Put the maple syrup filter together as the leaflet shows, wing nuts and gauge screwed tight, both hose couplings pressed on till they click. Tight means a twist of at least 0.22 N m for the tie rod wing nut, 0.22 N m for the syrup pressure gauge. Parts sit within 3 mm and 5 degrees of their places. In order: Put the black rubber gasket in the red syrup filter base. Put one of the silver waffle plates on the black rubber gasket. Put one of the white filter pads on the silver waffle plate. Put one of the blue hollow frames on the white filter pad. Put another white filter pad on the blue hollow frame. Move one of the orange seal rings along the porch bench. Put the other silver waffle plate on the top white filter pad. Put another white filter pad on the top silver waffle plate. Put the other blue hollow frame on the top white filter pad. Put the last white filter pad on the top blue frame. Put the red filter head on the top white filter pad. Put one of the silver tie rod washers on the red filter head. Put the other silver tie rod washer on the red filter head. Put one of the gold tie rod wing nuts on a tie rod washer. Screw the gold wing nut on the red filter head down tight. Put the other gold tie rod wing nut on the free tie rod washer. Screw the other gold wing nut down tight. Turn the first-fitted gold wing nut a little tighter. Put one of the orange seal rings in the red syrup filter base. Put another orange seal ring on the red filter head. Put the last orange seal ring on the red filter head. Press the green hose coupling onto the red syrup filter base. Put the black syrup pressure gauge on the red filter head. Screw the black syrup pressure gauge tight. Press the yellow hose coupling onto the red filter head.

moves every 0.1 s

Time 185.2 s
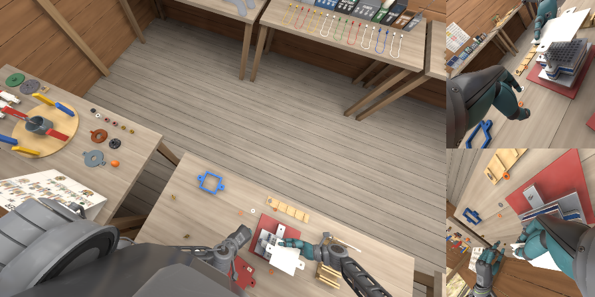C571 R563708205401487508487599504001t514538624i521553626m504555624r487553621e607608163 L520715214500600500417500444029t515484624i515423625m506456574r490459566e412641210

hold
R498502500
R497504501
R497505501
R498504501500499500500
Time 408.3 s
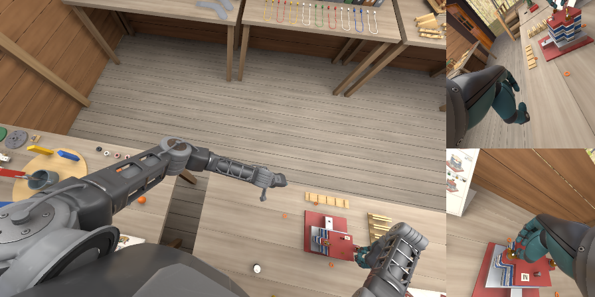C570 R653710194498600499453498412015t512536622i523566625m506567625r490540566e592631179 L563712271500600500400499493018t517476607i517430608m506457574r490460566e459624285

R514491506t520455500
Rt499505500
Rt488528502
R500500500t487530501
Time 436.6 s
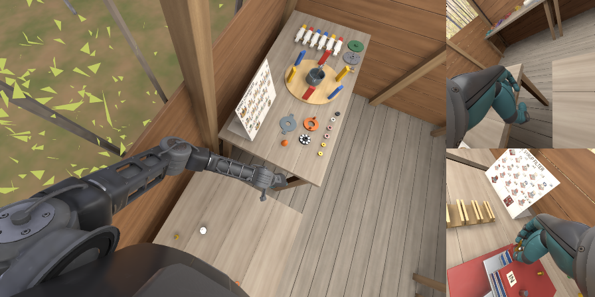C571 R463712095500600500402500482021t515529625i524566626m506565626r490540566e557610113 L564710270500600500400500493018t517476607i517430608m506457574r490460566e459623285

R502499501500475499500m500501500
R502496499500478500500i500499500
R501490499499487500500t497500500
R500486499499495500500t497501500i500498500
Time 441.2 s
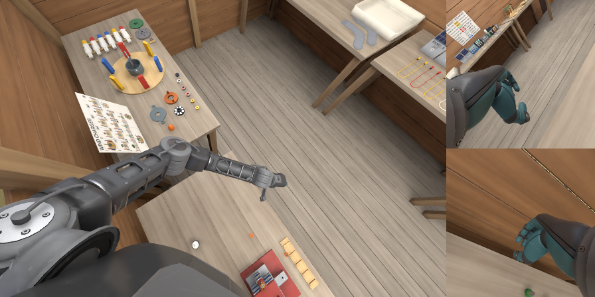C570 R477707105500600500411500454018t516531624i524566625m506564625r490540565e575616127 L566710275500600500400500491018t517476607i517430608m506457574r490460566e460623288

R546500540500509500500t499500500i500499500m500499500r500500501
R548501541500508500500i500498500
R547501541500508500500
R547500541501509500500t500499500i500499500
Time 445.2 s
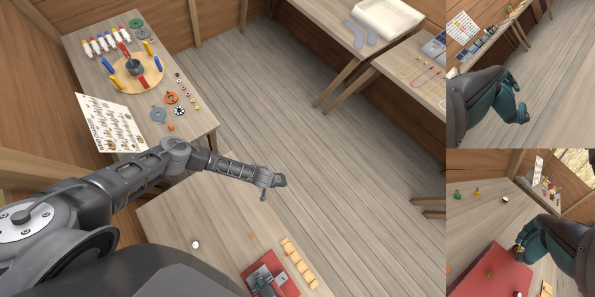C570 R545711166499600499436500577020t512529624i524563626m507565626r490540566e616591154 L566709275500600500400500491018t517476607i517430608m506457574r490460566e460623288

R500500501500533500500t505503500m500497499
R501501502500533499500m499496499
R501501502500533499500t505504499m499495499
R501500502500533499500t505504499
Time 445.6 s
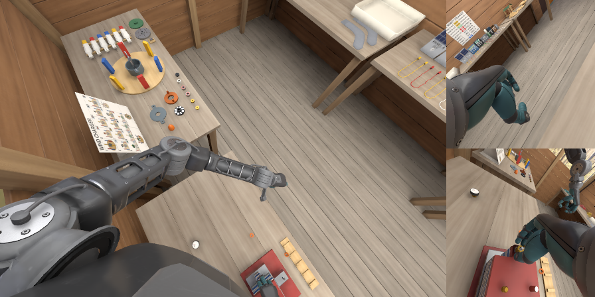C570 R545711167499600499473500596021t513528625i524563626m507566626r490540566e613598152 L566710275500600500400500491018t517476607i517430608m506457574r490460566e461623288

R501500501500534499500t506505499m499495499
R501500501500534500500t506506499m499494498
R501500501500533500500
R501500501500533499500t506507499m498493498
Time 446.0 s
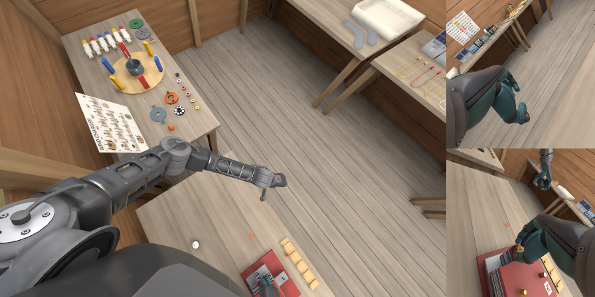C570 R545711168499600500527500596021t514528625i524563625m507565626r490540566e608605150 L566709275500600500400500491018t517476607i517430608m506457574r490460566e461623288

R501500500499533499500t506508499e486518499
R502500500499533500500t506508498m498493497
R502501500500533500500t506509498m499492497
R502500499500526500500t507509498m499492497
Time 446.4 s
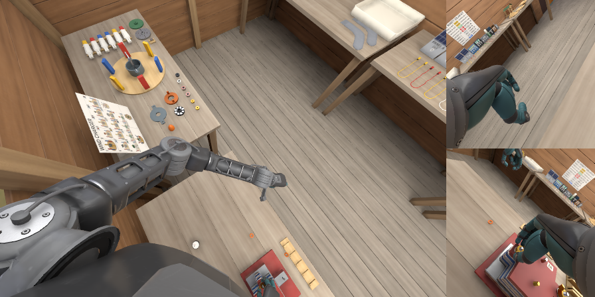C570 R545712168499600500568500573021t514528625i524563625m506565626r490540566e602612149 L566710275500600500400500491018t517476607i517430608m506457574r490460566e461623288

R502500499499517500500t507510498
R502500499499512500500m499491497
R501500499499512499500t508511497
R501500498500512499500t508512497m498490496
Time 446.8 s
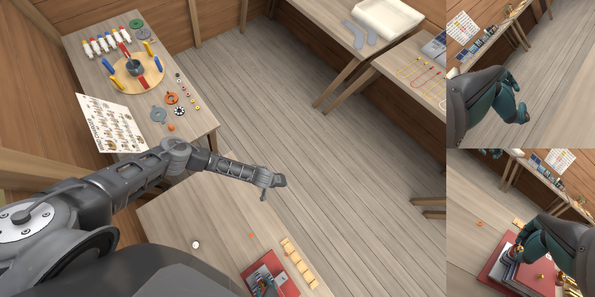C570 R545712168500600500582500558021t514528625i524563626m507565626r490540566e599615148 L566710275500600500400500491018t517476607i517430608m506457574r490460566e461623288

R501500498500511500500
R502500499500511500500t508513497
R502500498499512500500t509513497m498489496
R502500498499512500500
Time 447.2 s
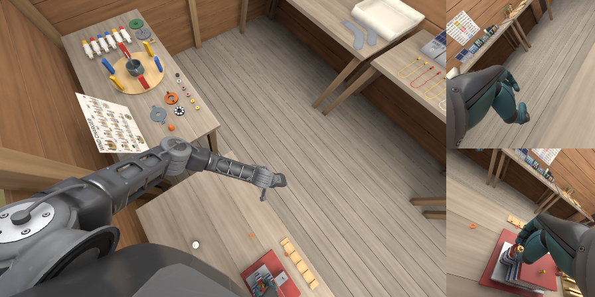C570 R545712169500600501590500544021t514528625i524563626m506565626r490540566e597616147 L566710275500600500400500491018t517476607i517430608m506457574r490460566e461623288

R502500498499512500500t509514496e498504501
R501500498500512500500t509515496m499488495
R501500498500511500500t510515496
R502500498499511501500t510516496
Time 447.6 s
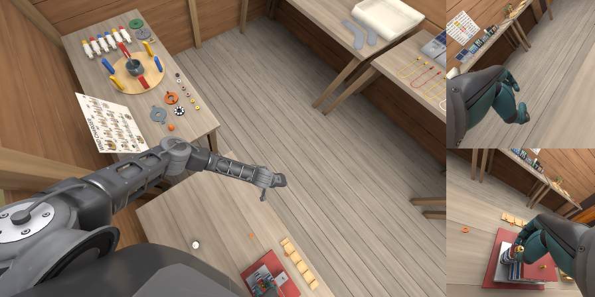C570 R546712169500600501596499529021t514528625i524563626m506565626r490540566e596618147 L566710275500600500400500491018t517476607i517430608m506457574r490460566e461623288

R502500498499512501500m499487495
R501500498500512500500t510517495
R501500498500512500500t511518495m498487495e494500492
R501500498499512500500
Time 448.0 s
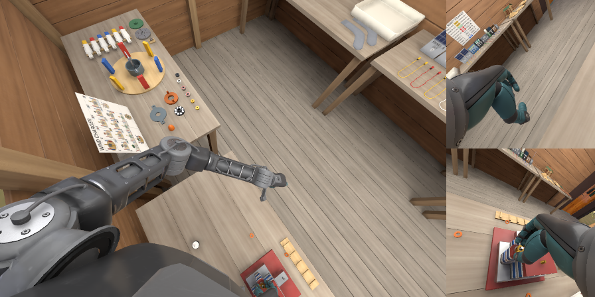C570 R546712169500600501599500514021t513528625i524563626m507565626r490540566e594618146 L566710275500600500400500491018t517476607i517430608m506457574r490460566e461623288

R501500498499512500500t511519495e493499490
R501500498500508500500t512519494m498486494
Rt512520494
Rt512520494m498485494
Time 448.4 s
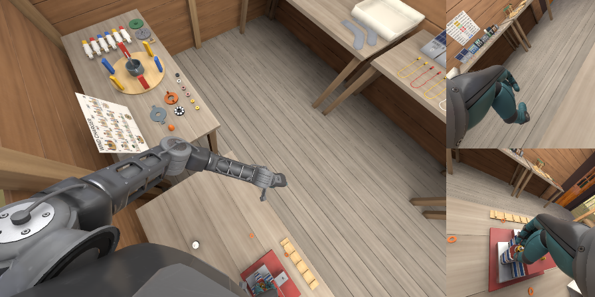C570 R546712169500600500600500504021t513528625i524563625m507565626r490540566e592618143 L566710275500600500400500491018t517476607i517430608m506457574r490460566e461623288

R500500499500500500500t512521494
Rt513521493m498484493
Rt513522493
hold
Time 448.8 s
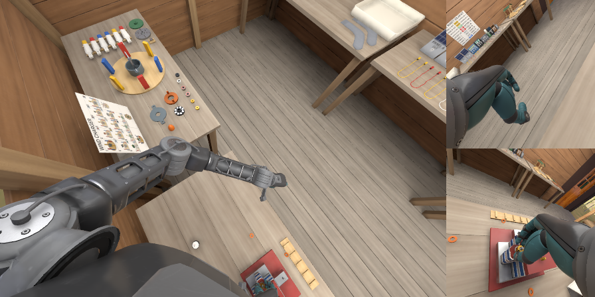C570 R546712169501600501600499505020t514528625i524563626m506565626r490540566e592618143 L566710275500600500400500491018t517476607i517430608m506457574r490460566e461623288

Rt513522493
R501500499500498500500t513519493i500504500m499487493
R500500498500488500500t514519493
R499499498500479501500t514518493i500503500m499488493
R500497499500478501500m499488494
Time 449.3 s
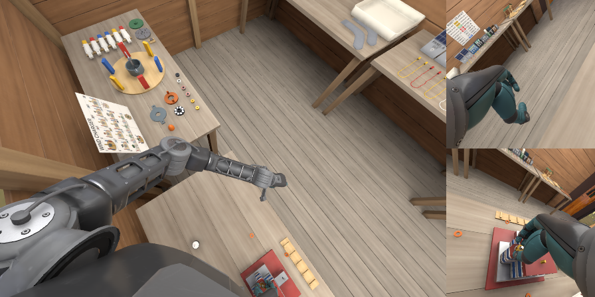C570 R546712168501600500599499517020t517530624i524566625m506565625r490540566e594617144 L566710275500600500400500491018t517476607i517430608m506457574r490460566e461623288

R500494500500482500500t509516494
R500488501500489500500t507514495m499489495
R500484502t505512495m499490495
R500488501t504511496m500491496
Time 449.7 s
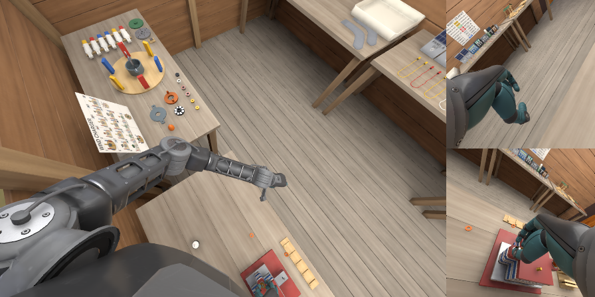C570 R545708168500600500592500538012t523537622i524566626m505562623r490540566e597614143 L566710275500600500400500491018t517476607i517430608m506457574r490460566e460623288

R499495500t499502499m500494497
R499499500t492488504m501508504
Rt491486505m501511505
R500500500t493489503
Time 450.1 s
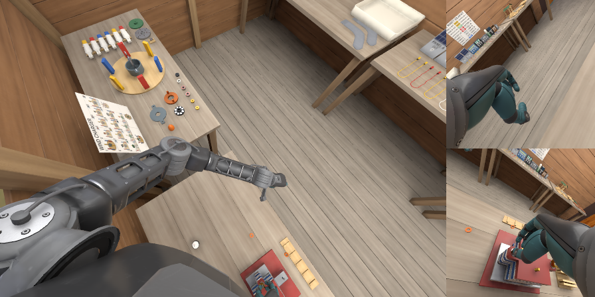C570 R545707168500600500593500538016t518533623i524567626m506562624r490540566e597613143 L566710275500600500400500491018t517476607i517430608m506457574r490460566e461623288

hold
hold
R500500500500491500500t500501500i500499500
R500500500501482500500t500506499i500497499m500498499r500500499
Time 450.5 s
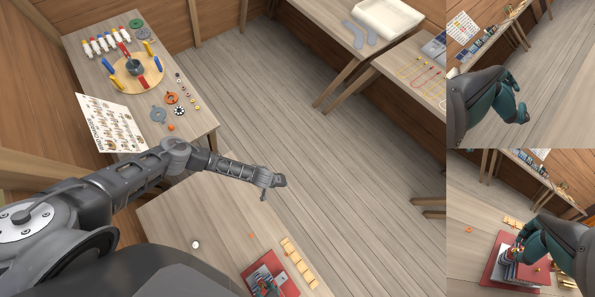C570 R545707168500600500591500542023t515528624i524566625m506566625r490540566e597613143 L566710275500600500400500491018t517476607i517430608m506457574r490460566e461623288

R502500499501474500500t500502500i500497500m500497500
R501500499500470500500t500503500i500498500m500498500e515487506
R501500499500468500500t500499501m500499501
R500500499500468500500t500503500i500498500m500499500
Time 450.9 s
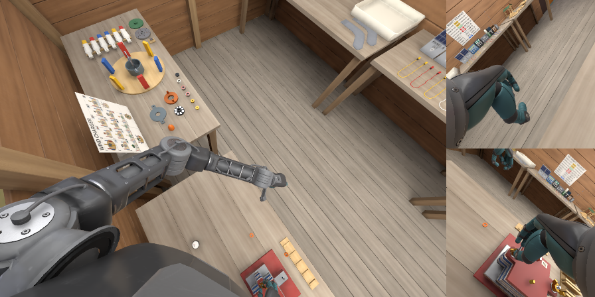C570 R546707168500600501566499575017t515532624i524564625m506563625r490540566e603608145 L566710275500600500400500491018t517476607i517430608m506457574r490460566e460623288

R500500498500468500500t500498500i501500500m500501500r500500501
R501500499501468500500t500499500i500499500m501500500
R501500500501468500500
R501499499500468500500m500499500
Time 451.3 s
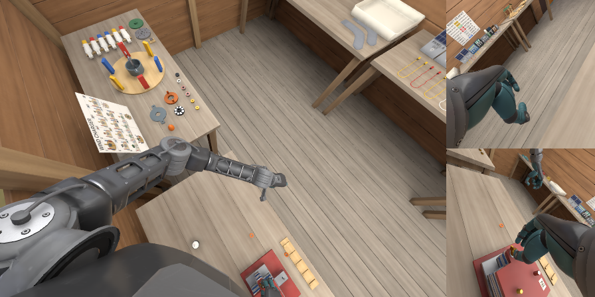C570 R546707168500600501525499597017t515531624i524563625m507564625r490540566e608600146 L566710275500600500400500491018t517476607i517430608m506457574r490460566e461623288

R501500500500468500500
R501500499500468501500
R500500499500469501500i500501500
R501499499500469500500
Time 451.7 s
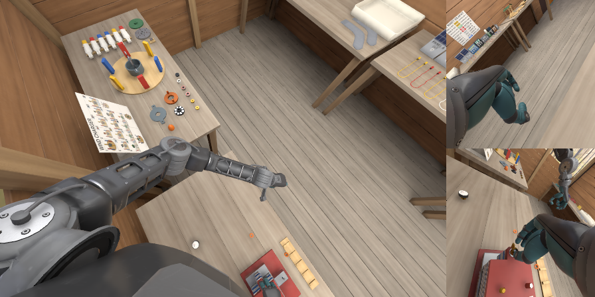C570 R546707167500600500478500598017t515531624i524562625m506563625r490540566e613592148 L566710275500600500400500491018t517476607i517430608m506457574r490460566e460623288

R501500500500468500500
R501500500500468501500
R500500500500468501500
R500500500500468500500
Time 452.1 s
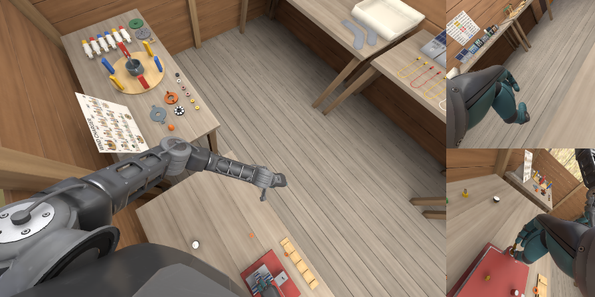C570 R546707167500600500436499577017t515531624i524563625m506563625r490540566e616586149 L566710275500600500400500491018t517476607i517430608m506457574r490460566e460623288

R500500500500468500500
R501500500500469500500
R501500499500476500500
R500499499500484500500
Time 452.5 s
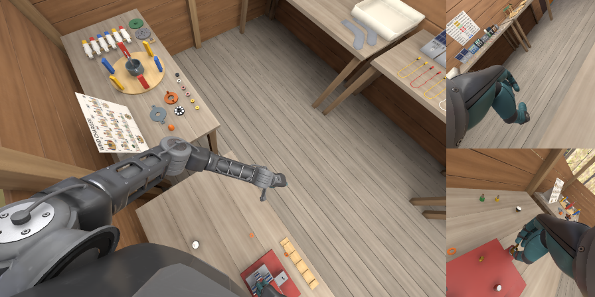C570 R547707167500600501411500546017t515531624i524563625m506563625r490540566e617583150 L566710275500600500400500491018t517476607i517430608m506457574r490460566e461623288

R499499500500488501500
R499500500499489501500e504501509
R499500500500488500500e507503514
R500500500500487500500
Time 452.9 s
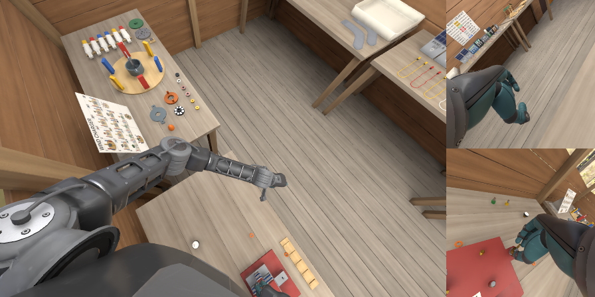C570 R546707167500600500404500527017t515531624i524563625m506563625r490540566e618584154 L566710275500600500400500491018t517476607i517430608m506457574r490460566e461623288

R501500499500486500500
R501500499500486500500
R501500500500485500500
R501500499499482500500e504503513
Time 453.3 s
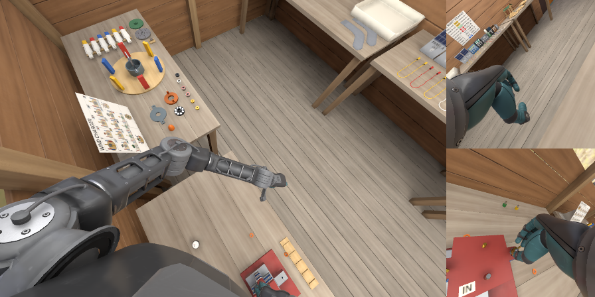C570 R547707166500600501400500507017t515531624i524563625m506563625r490540566e621585162 L566710275500600500400500491018t517476607i517430608m506457574r490460566e461623287

R500500500499476500500e501506507
R500500499500471500500e499508503
R500500500500469500500e498510504
R500500500500471500500e498511504
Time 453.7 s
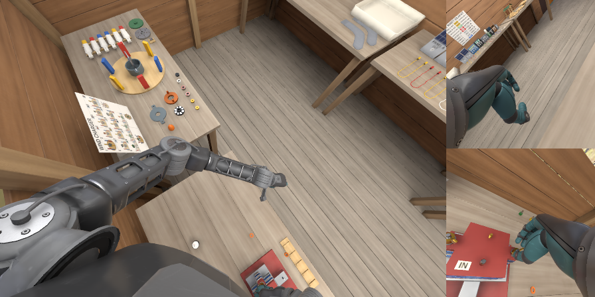C570 R547707166500600500405500468017t515531624i524563625m506563625r490540566e621587164 L566709275500600500400500491018t517476607i517430608m506457574r490460566e460623288

R500500500500477500500e498510503
R500500499500484500500
R500500500500492500500e498505499
R500500501500497500500
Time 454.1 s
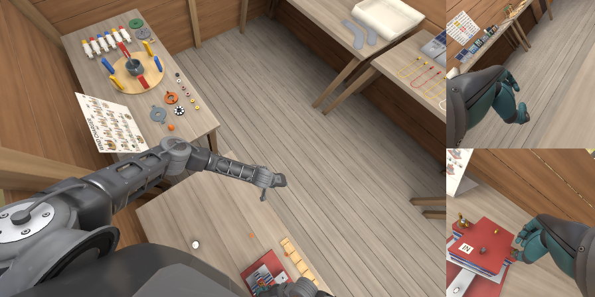C570 R547707166499600500417500445017t515531624i524563625m506563625r490540566e620591165 L566710275500600500400500491018t517476607i517430608m506457574r490460566e460623288

hold
hold
hold
hold
hold
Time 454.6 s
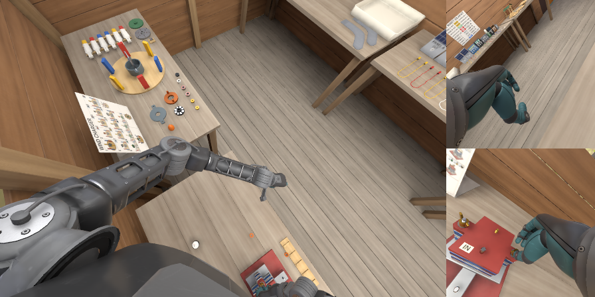C570 R547706166499600500417499444017t515531624i524563625m506563625r490540566e620591164 L566709275500600500400500491018t517476607i517430608m506457574r490460566e460623288

R500503500500495500500e498505500
R499506499500491500500e497509501
R499508499500492500500
R500508500500496499500
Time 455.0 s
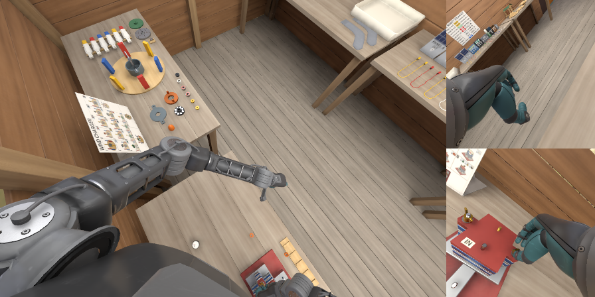C570 R547709166499600500423500437017t515531624i524563625m506563625r490540566e619594165 L566710275500600500400500491018t517476607i517430608m506457574r490460566e461623288

R500508500500498500500
R500508500500501500500
R500505500500508500500t500504499i500498499m500498499r500500499
R499502500500514500500t501509498i499495499m500496499r500500497
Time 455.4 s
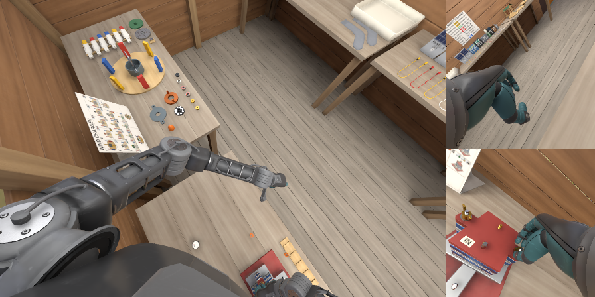C570 R547712166500600500419500442016t515531624i524562625m506562625r490540566e618596166 L566710275500600500400500491018t517476607i517430608m506457574r490460566e461623288

R500500499500518500500t501514496i499493498m500494498
R499500499500519500500r500500497
R499500499500519500500m500494498r500500497
R498500498499519500500r500500497
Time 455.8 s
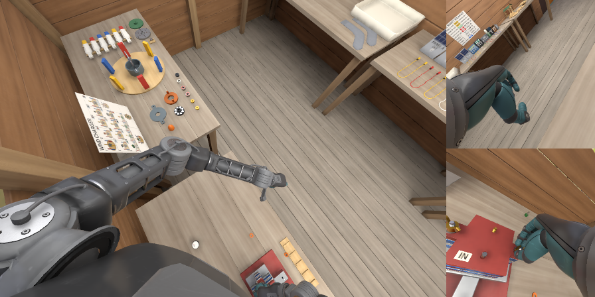C570 R547712166500600500406500466010t514534623i523556623m507561625r490540562e618592162 L566710275500600500400500491018t517476607i517430608m506457574r490460566e461623288

R498500498499519500500r500500497
R498500498500519500500t504511497r500500497
R498500498500519501500t505510497
R498500499500519501500t507510498i500501501m499494498r500501497
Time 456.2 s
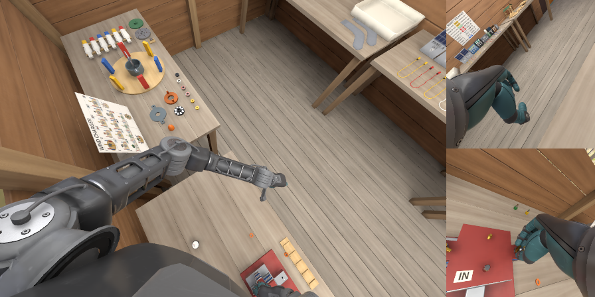C570 R546712166500600500400500492011t510532623i523556623m507562625r490540559e618590158 L566710275500600500400500491018t517476607i517430608m506457574r490460566e460623288

R498500499500519500500t509509498
R497500500500519500500m498494498
R498500500500517500500t507510498r500501499
R499501501500514500500t508509499m499495498r500502499
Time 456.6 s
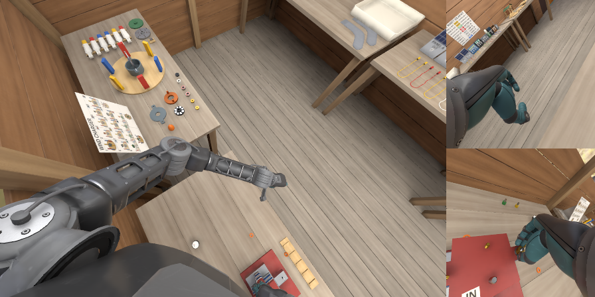C570 R546712165500600499401500516014t505531623i523557624m507563626r490542556e618589156 L566710275500600500400500491018t517476607i517430608m506457574r490460566e461623288

R500501501500512499500t510507499i501501500r500501500
R500500502501514500500t511507500m499496499r500500502
R499500502501517501500t512506500r500499503e498501496
R499500503501519501500i500501501r500499503
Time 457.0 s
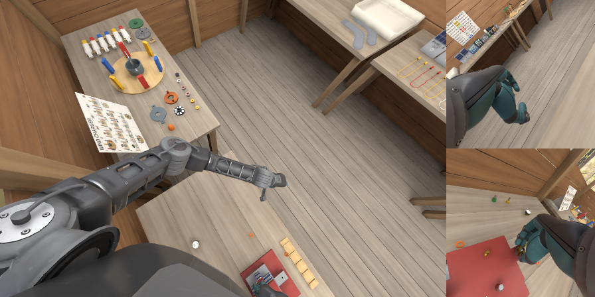C570 R545712165499600499406500535015t501531623i524558624m509563626r490542558e618588155 L566710275500600500400500491018t517476607i517430608m506457574r490460566e461623288

R499501503500520500500t514505501
R500501503500521499500i500501501m498496499r500499502
R501501503501521499500t514505501r500499502
R501501503501521499500t515504501i500501500m497497499r500499503
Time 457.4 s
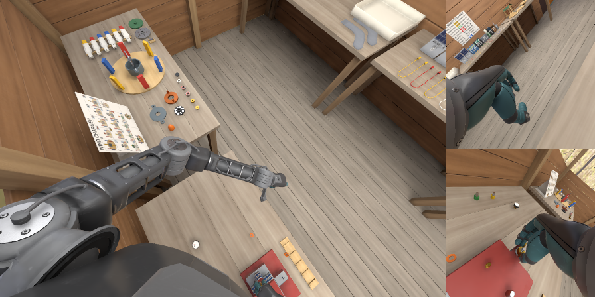C570 R545711165499600499419500559016t499531623i524559625m509563626r490541561e616589153 L566710275500600500400500491018t517476607i517430608m506457574r490460566e461623288

R502501503501521500500
R502501503501521500500r500500502
R502501503500521499500r500500502
R502501503500521499500
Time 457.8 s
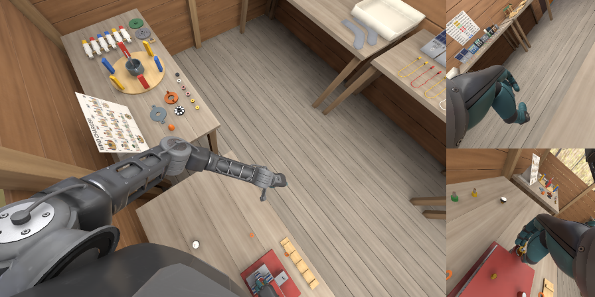C570 R544711165499600499437500578015t496532622i523560625m509564626r490540564e615591152 L566710275500600500400500491018t517476607i517430608m506457574r490460566e461623288

R503501503500521499500
R504501504501522498500
R504501504501522498500r500500501
R505501503500518498500t523501504e497509502
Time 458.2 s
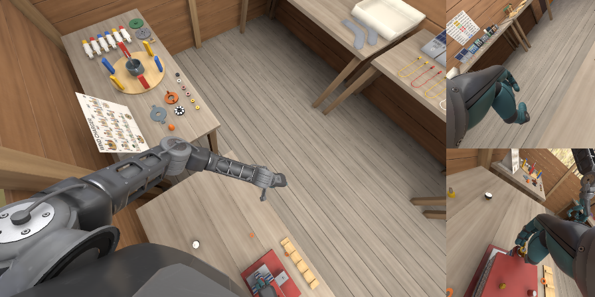C570 R543711166498600499459500591013t489534619i523560625m510565627r490540565e614594151 L566710275500600500400500491018t517476607i517430608m506457574r490460566e461623288

R507501503500512498500
R507501503
hold
hold
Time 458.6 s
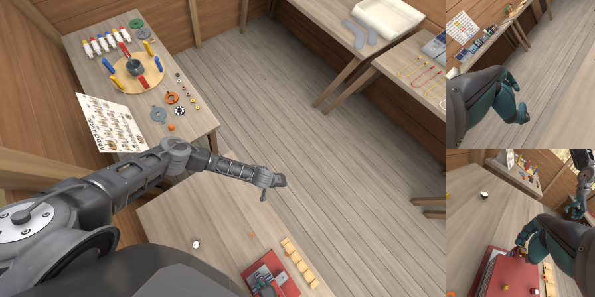C570 R543711165498600499463501593013t488535619i523560625m511565627r490540565e614595152 L566710275500600500400500491018t517476607i517430608m506457574r490460566e461623288

R508501503501492498500t524499505i500501500m497496498
R508501503501480498500t524497505i500503500m496498498
R507501503502477499500t522495505i500505500m496500498r500500501
R504501502501481499500t518494503i500506500m496501498
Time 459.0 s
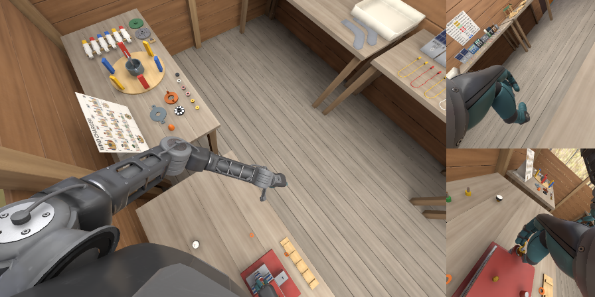C570 R544711165499600499438500578018t496532621i523563625m510566626r490540566e615592152 L566710275500600500400500491018t517476607i517430608m506457574r490460566e461623288

R504497502501489499500t519495503
R503492503t521495503m496500499
R502484503501501500500t522495503
R502478502t525496503m495497498
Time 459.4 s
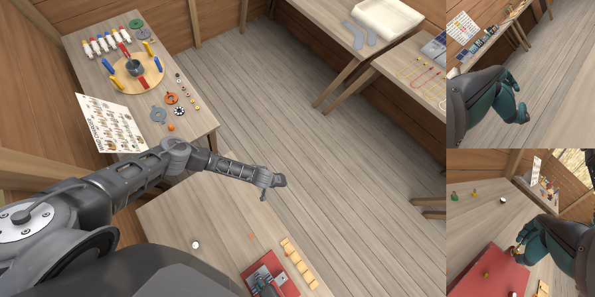C570 R546709167500600500433500574027t509526624i523567625m506570626r490540566e616588151 L566710275500600500400500491018t517476607i517430608m506457574r490460566e460623288

R499482495t519500500m498496498
R499492499t501501500m500499500
Rt493502500
Rt490501500m501500501
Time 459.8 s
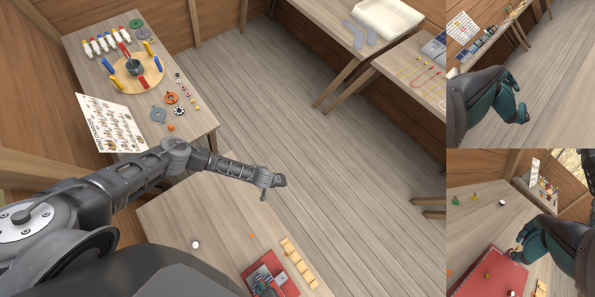C570 R545704166500600500433500575025t519527624i523567625m505566625r490540566e617584150 L566710275500600500400500491018t517476607i517430608m506457574r490460566e461623288

Rt494501500m501500500
hold
hold
Rt500499500i500502501
Rt500491502i499511503m499493496
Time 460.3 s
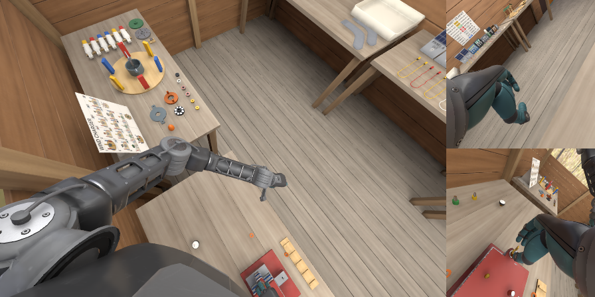C570 R545704166500600500433500575025t515527624i523568626m506566625r490540566e617584150 L566710275500600500400500491018t517476607i517430608m506457574r490460566e461623288

Rt500477502i497523502m499479476
Rt500468500i496532499m500478460
Rt500471497i493527496m501487459
Rt500481496i494516496m501498477
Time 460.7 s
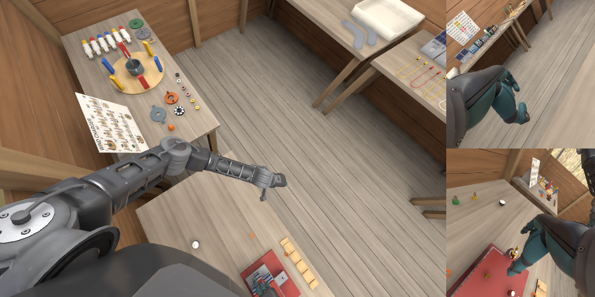C570 R545704166500600500433500575064t515494625i518602625m506543582r490540566e617584150 L566710275500600500400500491018t517476607i517430608m506457574r490460566e461623288

Rm500499491
Rm500500495
hold
hold
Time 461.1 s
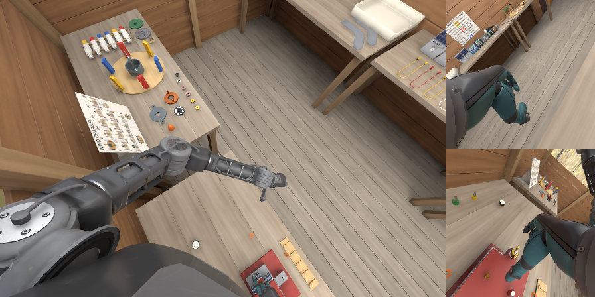C570 R545704166500600500433500575071t515488623i515605624m506544574r490540566e617584150 L566710275500600500400500491018t517476607i517430608m506457574r490460566e461623288

hold
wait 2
R498491491501499499500t500515502i500491502
R495483480502498498500t500517500i500489502
R491478465502497497500t500516497i500488501
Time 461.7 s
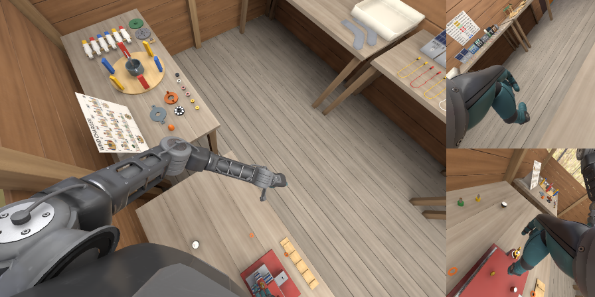C570 R544699160502600501432500573052t515502624i515596626m506544574r490540566e617581149 L566710275500600500400500491018t517476607i517430608m506457574r490460566e461623288

R488481456503497497500t500511490i500489494
R486501452504496497500t501511484i500490490
R487525456504496497500t501510486i501488483
R488544466503497497500t501511491i501490487
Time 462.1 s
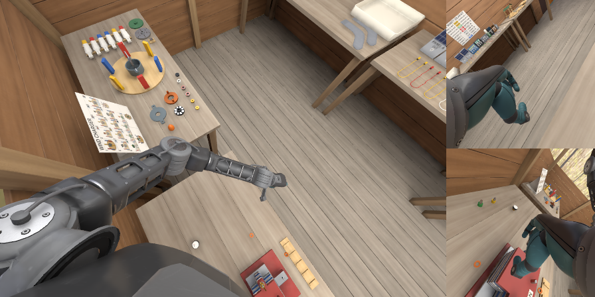C570 R539703142505600507428499569030t516516608i516580612m506544574r490540566e614588147 L566710275500600500400500491018t517476607i517430608m506457574r490460566e461623288

R491552473501498497500t500504497i501490492
R494556479501498498500t500505499i500497498
R495557482t500503500i500495500
R496556485501499499500i500497500
